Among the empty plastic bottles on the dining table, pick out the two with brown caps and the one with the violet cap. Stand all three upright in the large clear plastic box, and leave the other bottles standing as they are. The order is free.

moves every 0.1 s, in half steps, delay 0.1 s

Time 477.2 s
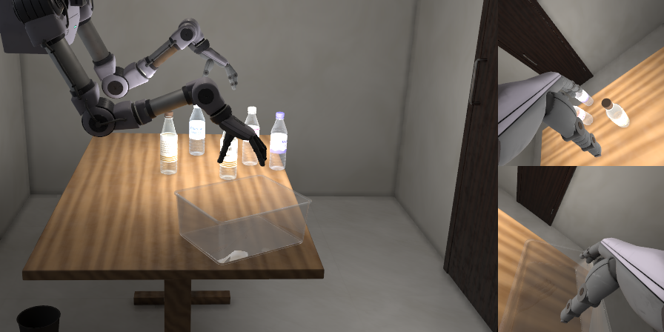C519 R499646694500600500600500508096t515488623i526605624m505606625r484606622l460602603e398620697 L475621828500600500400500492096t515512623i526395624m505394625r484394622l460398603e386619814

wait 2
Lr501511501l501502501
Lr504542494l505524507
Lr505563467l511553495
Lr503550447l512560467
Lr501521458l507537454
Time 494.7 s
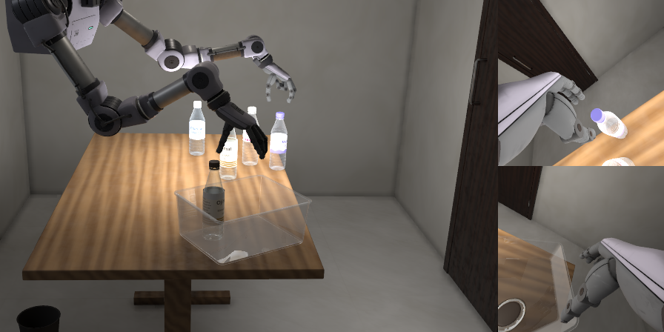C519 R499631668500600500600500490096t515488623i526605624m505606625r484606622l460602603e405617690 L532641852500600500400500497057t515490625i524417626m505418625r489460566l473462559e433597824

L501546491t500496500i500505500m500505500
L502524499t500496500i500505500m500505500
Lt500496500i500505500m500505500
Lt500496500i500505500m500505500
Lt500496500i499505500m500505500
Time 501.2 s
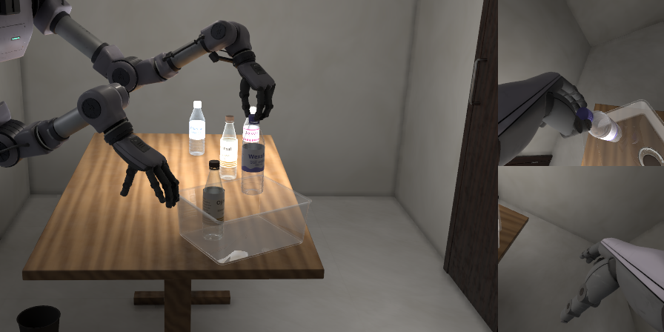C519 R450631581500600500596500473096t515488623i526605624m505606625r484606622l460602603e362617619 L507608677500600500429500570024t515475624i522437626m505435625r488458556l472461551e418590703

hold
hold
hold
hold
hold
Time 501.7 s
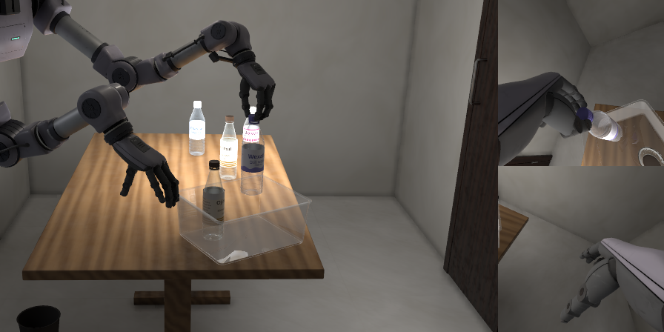C519 R450631581500600500596500473096t515488623i526605624m505606625r484606622l460602603e362617619 L507608677500600500429500570024t515475624i522437626m505435625r488458556l472461551e418590703

L501526502
L500558504
L499586507
L500598506
L500606506
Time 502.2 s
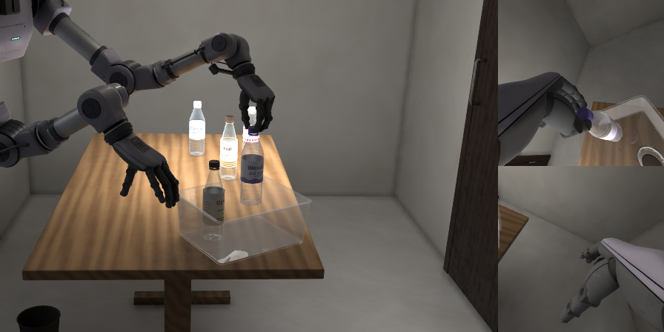C519 R450631581500600500596500473096t515488623i526605624m505606625r484606622l460602603e362617619 L507619678499600500429500570024t515475624i522437626m505435625r488458556l472461551e415594705

L500606504
L499590503t500489498i500507498r500499499l500499500
L500570500
L501544497
L499526498
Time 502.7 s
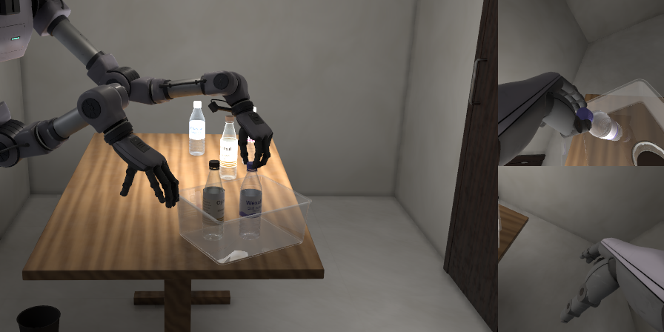C519 R450631581500600500596500473096t515488623i526605624m505606625r484606622l460602603e362617619 L507644679499600500429500570024t515475625i522437626m505435625r488457556l472460551e412598706

L500512500
hold
hold
hold
hold
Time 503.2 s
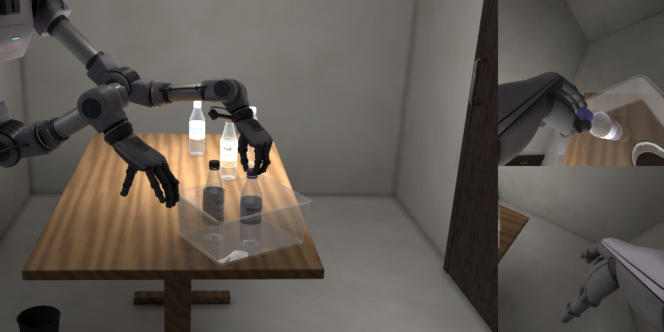C519 R450631581500600500596500473096t515488623i526605624m505606625r484606622l460602603e362617619 L507648679500600500429500570024t514475625i522437625m505435625r488457555l472460551e412598706

L500500500500498500500t501491498i500504498m500504498
L500500500500496500500t500497500i500501500m500501500
Lt500501500i500499500m500499500
hold
Lt500501500i500499500m500499500
Li500499500m500499500
Lt500503500i500497500m500497500
Lt501505500i501492500m500494500r500501503l500501502
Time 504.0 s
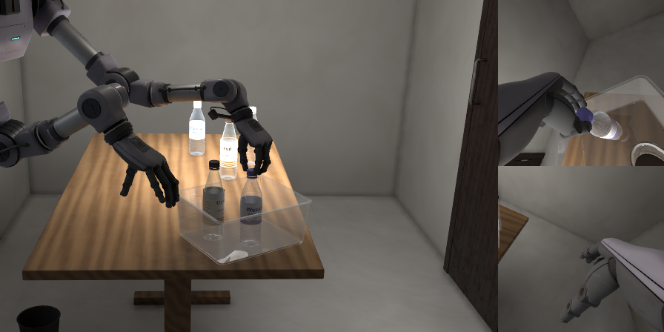C519 R450631581500600500596500473096t515488623i526605624m505606625r484606622l460602603e362617619 L507648679500600500427500569028t514477625i522435626m505433625r488457555l472460551e412599706

Lt501508500i501489500m500491500r500503506l500501504
Lt501509500i501488500m500490500r500502507l500501504
Lt500510500i501488500m500489500r500502506l500501505
Lt500510500i501489500m500489500r500500504l500501504
Lt500506500m500493500r500500503l500501504
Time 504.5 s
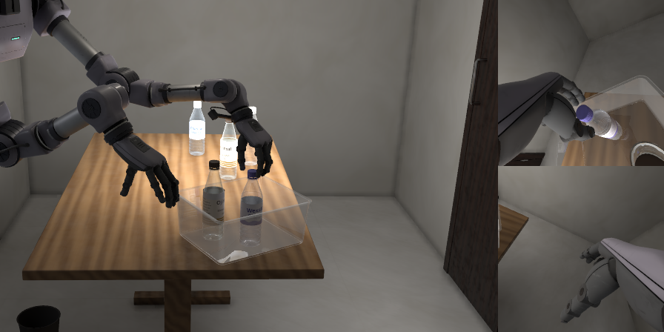C519 R450631581500600500596500473096t515488623i526605624m505606625r484606622l460602603e362617619 L507648679500600500427500569056t515489625i524419626m505419626r489460563l473461557e412599706

Lt500502500r500500502
L500494500500498500500
L500470500500496500500
L499444503500494500500
L498420516500490500500
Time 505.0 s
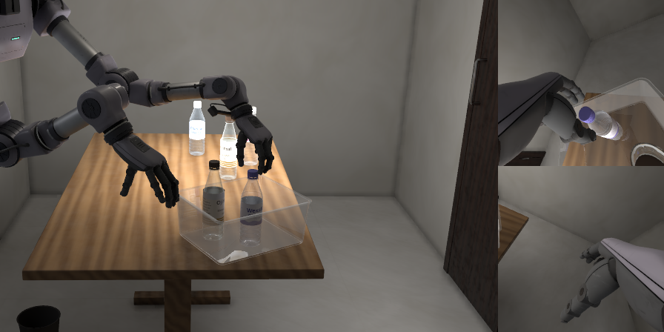C519 R450631581500600500596500473096t515488623i526605624m505606625r484606622l460602603e362617619 L507644679500600500426500567065t515493625i524413626m505414625r489460566l473462560e411599706

L494418537500488500500
L491444571500488500500
L487476597500488500500
L483494609501488502500
L484498611501486502500
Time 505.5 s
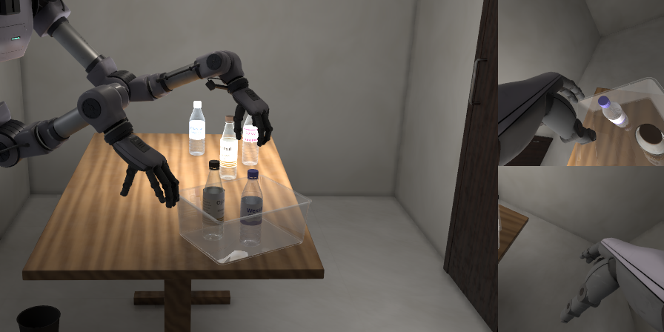C519 R450631581500600500596500473096t515488623i526605624m505606625r484606622l460602603e362617619 L505629696501600500419501559065t515493625i524413626m505414625r489460566l473462560e410603714

L485500608500486500500
L485502608500488500500
L484502607500488500500
L484500607500488500500
L483502609500488500500
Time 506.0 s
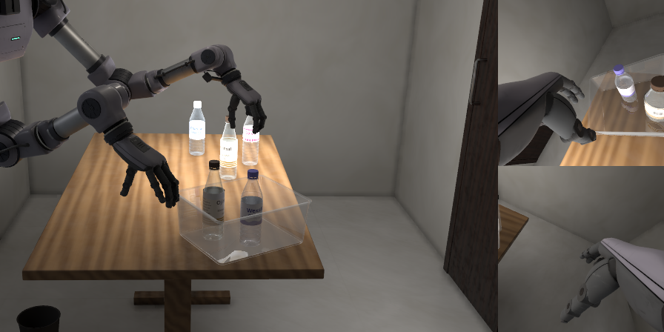C519 R450631581500600500596500473096t515488623i526605624m505606625r484606622l460602603e362617619 L500629725500600500413500548065t515493625i524413626m505414625r489460566l473462560e404607738

L484500607500488500500
L485500608500486500500
L484500607500488500500
L485502608500488500500
L485500608500488500500
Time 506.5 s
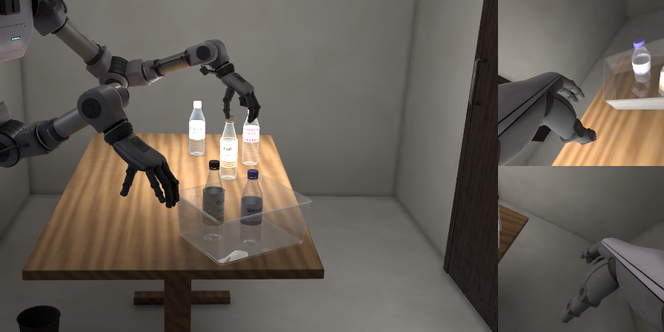C519 R450631581500600500596500473096t515488623i526605624m505606625r484606622l460602603e362617619 L496629754500600500408500538065t515493625i524413626m505414625r489460566l473462560e396602763

L485500608500488500500
L483500609500486500500
L483502609500486500500
L484502607500488500500
L486500606500488500500
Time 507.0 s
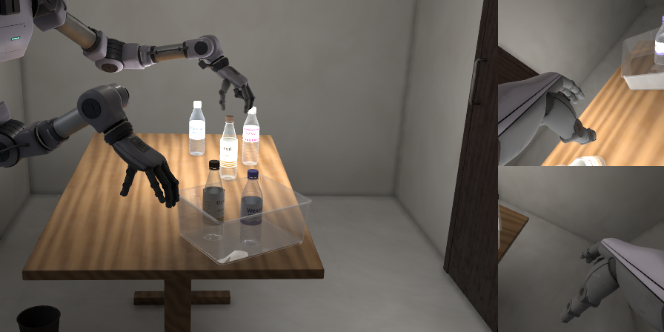C519 R450631581500600500596500473096t515488623i526605624m505606625r484606622l460602603e362617619 L492630784500600500404500527065t515493625i524413626m505414625r489460566l473462560e389590783

L484500607502488499500
L484500607502488499500
L484500607500486500500
L485500599500488500500
L486500591502490499500
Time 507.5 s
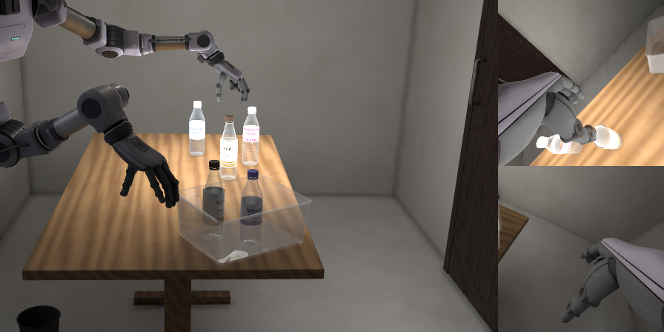C519 R450631581500600500596500473096t515488623i526605624m505606625r484606622l460602603e362617619 L487630813500600500401500515065t515493625i524413626m505414625r489460566l473462560e387580791

L491500571502492499500
L493500551501494502500
L497502525501496502500
L499502507
hold
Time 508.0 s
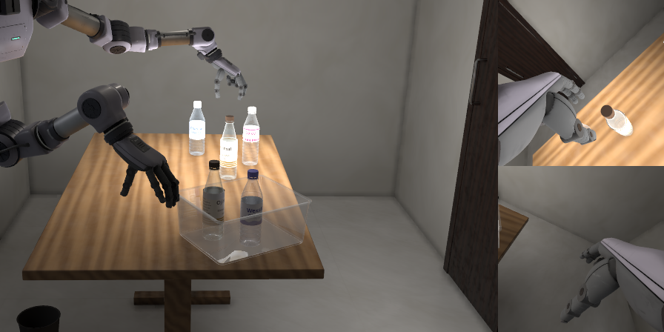C519 R450631581500600500596500473096t515488623i526605624m505606625r484606622l460602603e362617619 L486630827500600500400500510065t515493625i524413626m505414625r489460566l473462560e392576790

hold
L501516482500494500500i500501500m500502500
L502534462500488500500t500498500i500504500m500505500
L501556456500484500500m500505500
L502566462500482500500i500504500m500505500
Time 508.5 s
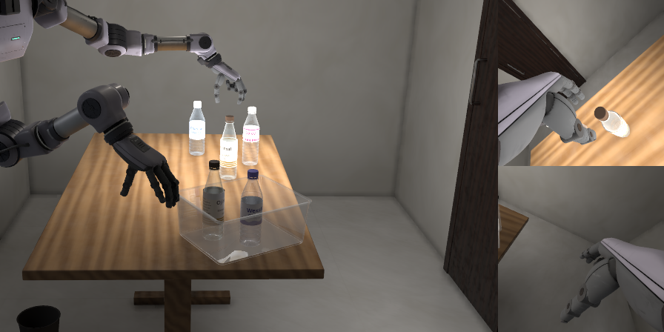C519 R450631581500600500596500473096t515488623i526605624m505606625r484606622l460602603e362617619 L486635822500600500400500504061t515492625i524416626m505417626r489460566l473462560e389579791

L503560477500484500500t500497500i500505500m500505500
L502548488500488500500m500505500
L501526497i500505500m500505500
L500508500t500497500i500505500m500505500
Li499506500m500505500
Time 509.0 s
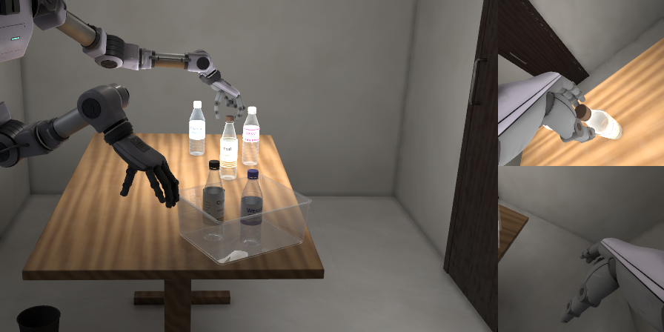C519 R450631581500600500596500473096t515488623i526605624m505606625r484606622l460602603e362617619 L486647818500600500400500493050t515489625i523423626m505425626r489460566l473462560e388588786

Lt500496500i499506500m500506500
Lt500495500i499506500m500506500
Lt500495500i499506500m500506500
Lt500494500i499506500m500506500
Lt500494500i499506500m500506500
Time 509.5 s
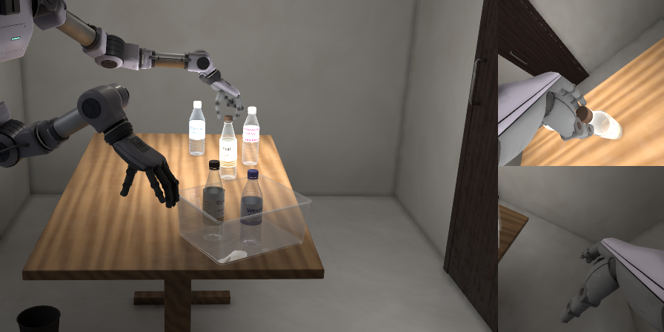C519 R450631581500600500596500473096t515488623i526605624m505606625r484606622l460602603e362617619 L486647818500600500400500493035t515483625i522432626m505434626r489460566l473462560e388588786

Lt500493500i499506500m500506500
Lt500493500i499506500m500506500
Lt500498499i499507499m500501499
L500496500t500494498i500502499m500503498
L501474497500502500500t500489498i500503499m500505498r500500499l500500499
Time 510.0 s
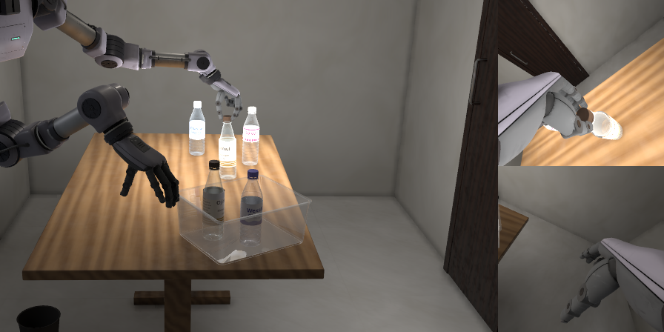C519 R450631581500600500596500473096t515488623i526605624m505606625r484606622l460602603e362617619 L486647818500600500400500493026t515479625i522440626m505438626r489460566l473462560e388588786

L503446492499506498500t501486498i500503499r500500497l500500497
L507428471500512500500t501488498i500505498
L511426443500514500500m500507497r500500497l500500498
L517436417500516500500r500500497l500500498
L519450405498514501500t501488498i499506499l500500498
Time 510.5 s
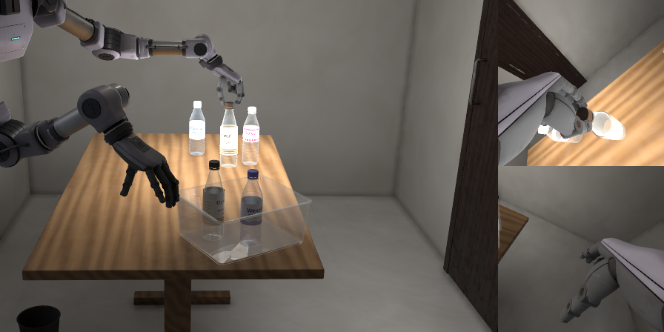C519 R450631581500600500596500473096t515488623i526605624m505606625r484606622l460602603e362617619 L488631809501600501400501502024t515477625i522439625m505438626r489460562l473462557e384582791

L523456399498514501500t501486497i499506498m500508497r500500497l500500498
L523458399498516501500i499507498l500500498
L522458402500516500500r500499497l500499498
L522458402500514500500t501488497i500506498m500507497l500499498
L522460404498514501500t501486497r500499498l500499498
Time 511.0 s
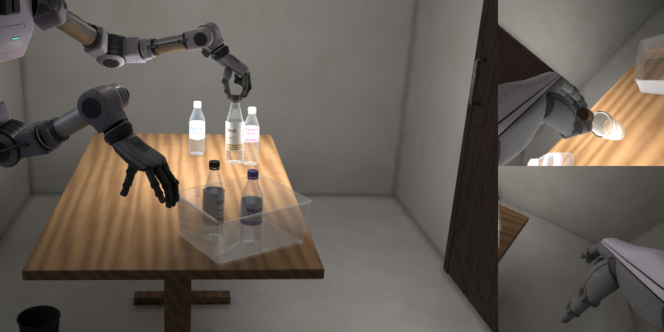C519 R450631581500600500596500473096t515488623i526605624m505606625r484606622l460602603e362617619 L493619782500600501401500516024t515477625i522439625m505438626r488459558l473461553e389587785

L522458402498516501500t501488497r500499499
L522458402500516500500t501489498i500505499m500506498r500499499l500499499
L523462399500514500500r500499499
L523468395500514500500
L522476393500514500500
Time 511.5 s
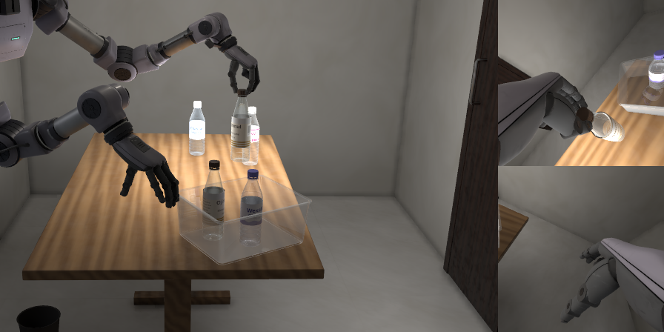C519 R450631581500600500596500473096t515488623i526605624m505606625r484606622l460602603e362617619 L499608755500600500404500529024t515477625i522439626m505438626r488458556l472460551e402594768

L523488395500514500500
L524496397498516501500
L524500392498516501500
L523500395500514500500
L521502400500514500500
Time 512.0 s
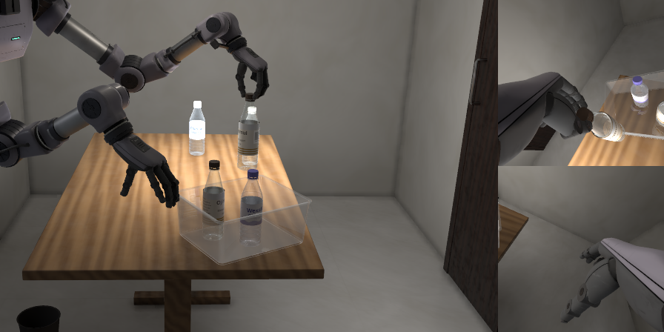C519 R450631581500600500596500473096t515488623i526605624m505606625r484606622l460602603e362617619 L506606727500600499409500542024t515477625i522439626m505438626r488458556l472460551e413597742

L519504407500512500500
L516510430500510500500
L510512450499508498500
L504508474
hold
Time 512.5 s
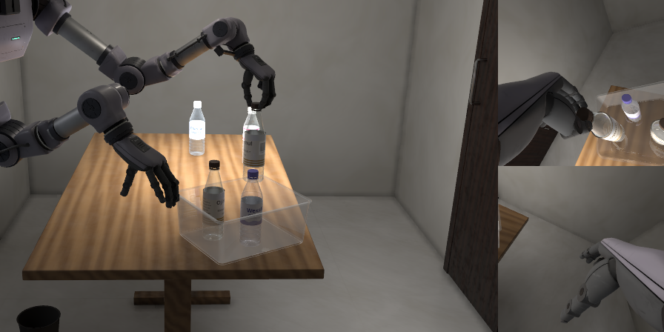C519 R450631581500600500596500473096t515488623i526605624m505606625r484606622l460602603e362617619 L510608707500600499414501551024t515477625i522439626m505438626r488458556l472460551e417594723

hold
hold
L500500500
hold
hold
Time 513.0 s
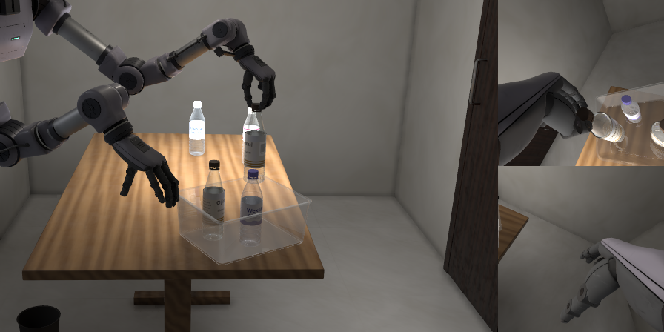C519 R450631581500600500596500473096t515488623i526605624m505606625r484606622l460602603e362617619 L510608707500600499414501551024t515477625i522439626m505438626r488458556l472460551e417594722

L501500502
hold
hold
hold
hold
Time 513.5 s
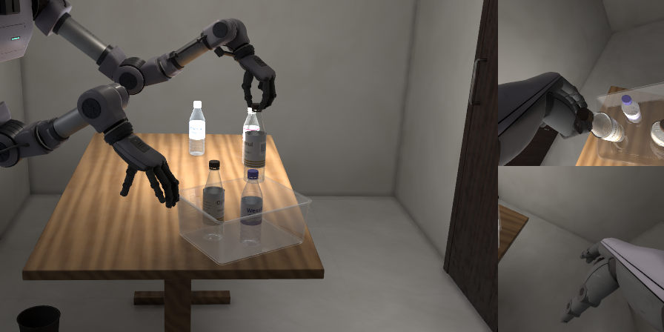C519 R450631581500600500596500473096t515488623i526605624m505606625r484606622l460602603e362617619 L510608707500600499414501551024t515477625i522439626m505438626r488458556l472460551e417594723

hold
L500524500
L502554499
L499582498503500501500
L499596498
L499600498
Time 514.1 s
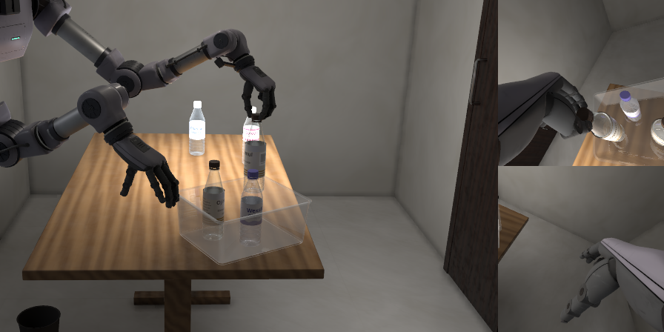C519 R450631581500600500596500473096t515488623i526605624m505606625r484606622l460602603e362617619 L510621707500600500414500551024t515477625i522439626m505438626r488458556l472460551e414599722

L499600498
L498586501t500488498i500506498m500507497
L500566500500500500500t500487498i500507498m500508497
L500544500t501486497
L500526500t501489498i500505498m500506497
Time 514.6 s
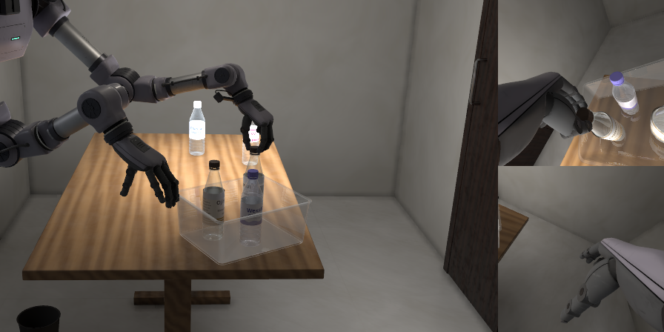C519 R450631581500600500596500473096t515488623i526605624m505606625r484606622l460602603e362617619 L510642707500600500414500551024t515477625i522439626m505439626r488458556l472460551e410602722

L500512500
hold
hold
hold
hold
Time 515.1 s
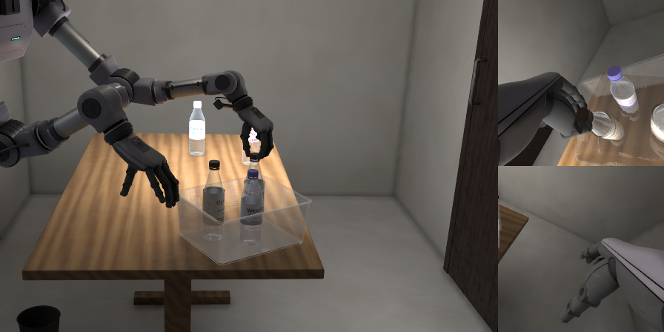C519 R450631581500600500596500473096t515488623i526605624m505606625r484606622l460602603e362617619 L510646707500600500414500551024t515477625i522439625m505439626r488458556l472460551e410603722

hold
Lt501490498i500504499m500505498
L500500500500498500500t500495499i500502499m500503499
L500500500500496500500t499500500i500500499m500501500
Lt500501500i500499500m500499500
hold
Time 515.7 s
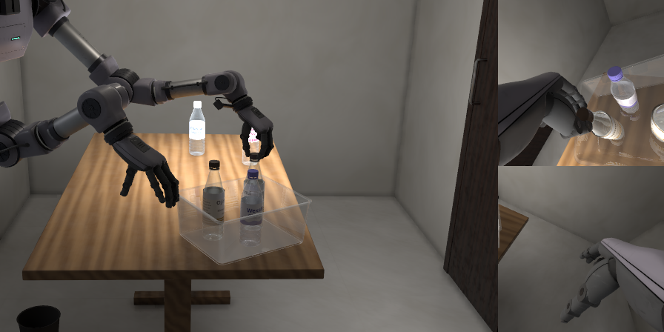C519 R450631581500600500596500473096t515488623i526605624m505606625r484606622l460602603e362617619 L510646707500600500413500549026t515479625i522438625m505438626r488458556l472460551e410603722

Lt500501500i500499501m500499500
Lt500501500i500498500m500498500
Lt500505500i501494500m500494500r500500501l500500501
Lt500506500i501489500m500489500r500501505l500501504
Lt500507499i501487500m500487499r500501505l500501504
Lt500508499i501488500m500488499r500501505l500501505
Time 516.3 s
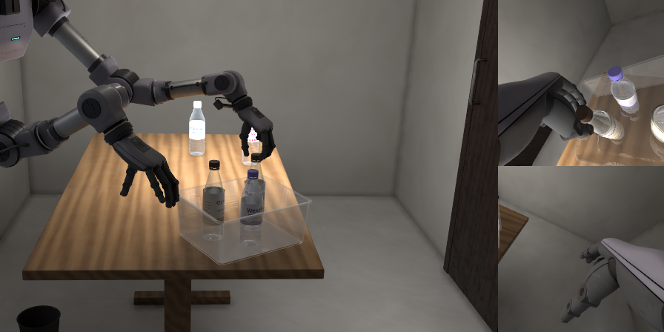C519 R450631581500600500596500473096t515488623i526605624m505606625r484606622l460602603e362617619 L510646707500600500413500549041t515484625i523429626m505429626r488458559l473461554e410603722

Lt500509500i501489500m500489500r500501505l500501504
Lt500510500i501489500m500489500r500501505l500501503
Lt500511500i501489500m500489500l500501502
L500496500t500511500i501489500m500489500
L500476500t500511500i501489500m500489500
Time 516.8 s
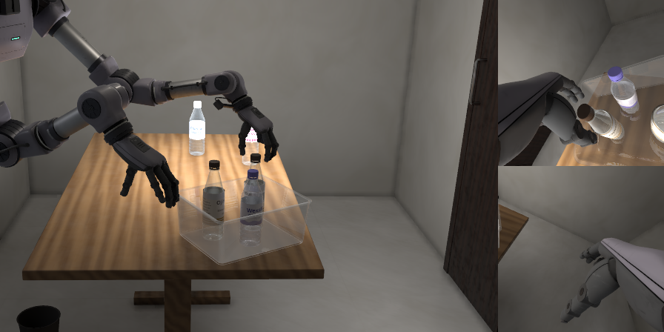C519 R450631581500600500596500473096t515488623i526605624m505606625r484606622l460602603e362617619 L510646707500600500413500549074t515499624i524410626m505410625r489460566l473462559e410603722

L500450500t500510499i501490500m500489500
L500426500t501507499i501490499m500489500
L496412500
L481408497
L465416495
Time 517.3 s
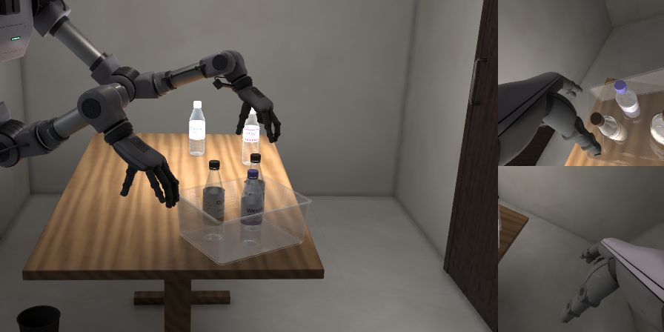C519 R450631581500600500596500473096t515488623i526605624m505606625r484606622l460602603e362617619 L509628706500600500413500549096t515511623i526395625m505394626r489460566l473463559e411602722

L451428492
L446442490
L452458490
L464472491
L479484496
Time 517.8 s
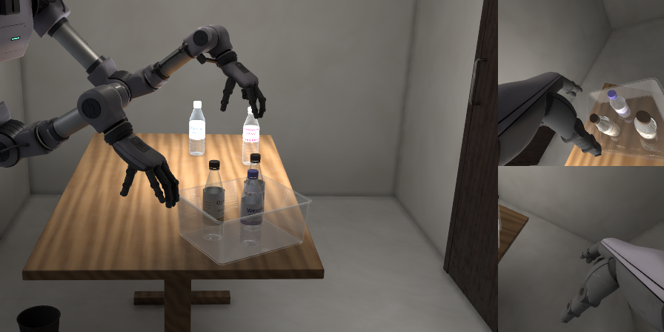C519 R450631581500600500596500473096t515488623i526605624m505606625r484606622l460602603e362617619 L497612704501600500413500549096t515512623i526395625m505394625r489460566l473463559e408605722

hold
L500500500
hold
hold
hold
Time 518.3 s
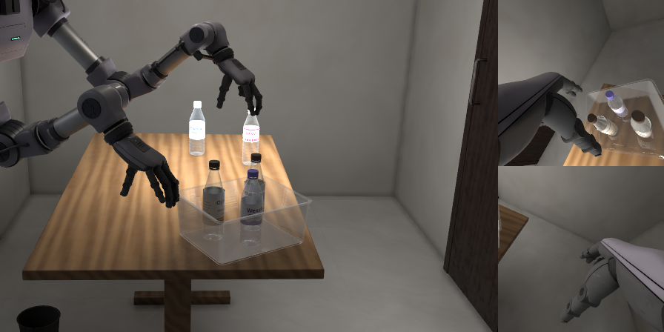C519 R450631581500600500596500473096t515488623i526605624m505606625r484606622l460602603e362617619 L495611704500600500413500549096t515512623i526395625m505394625r489460566l473463559e408605722

hold
hold
hold
hold
hold
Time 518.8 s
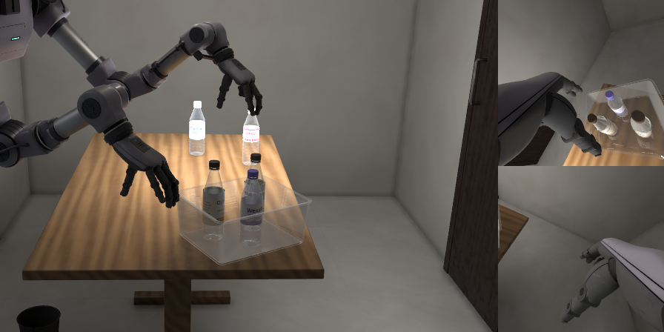C519 R450631581500600500596500473096t515488623i526605624m505606625r484606622l460602603e362617619 L495611704500600500413500549096t515512623i526395625m505394625r489460566l473463559e408605722

hold
hold
hold
hold
hold
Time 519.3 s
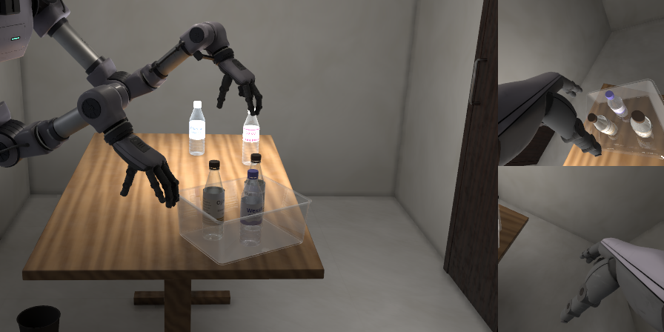C519 R450631581500600500596500473096t515488623i526605624m505606625r484606622l460602603e362617619 L495611704500600500413500549096t515512623i526395625m505394625r489460566l473463559e408605722

hold
hold
hold
hold
hold
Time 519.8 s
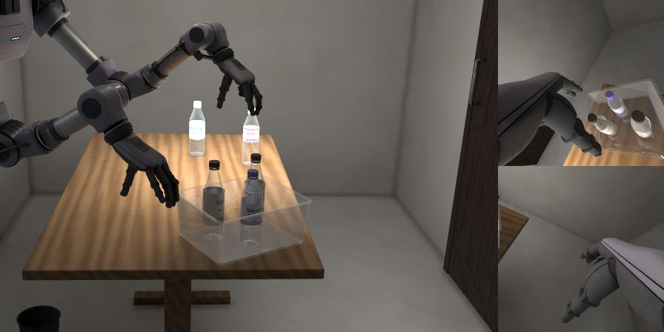C519 R450631581500600500596500473096t515488623i526605624m505606625r484606622l460602603e362617619 L495611704500600500413500549096t515512623i526395625m505394625r489460566l473463559e408605722

hold
hold
hold
hold
hold
